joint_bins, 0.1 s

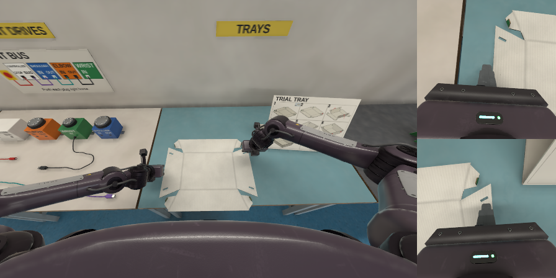R joints 62 49 -85 96 -60 -31 -54, 516 -215 59, 30 0 -95, 1 -100 1, 0. L joints 47 72 -97 119 -9 -46 -81, 428 257 45, 57 0 -82, 1 -100 1, 0. Torso joints 822. Base. Head 0 54. Camera 129 0 703, 59 0 -81, 0 -100 0

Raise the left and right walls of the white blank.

120 144 123 145 152 117 118 0 128 128 128 128 128 128 128 1 128 128 128 128 128 128
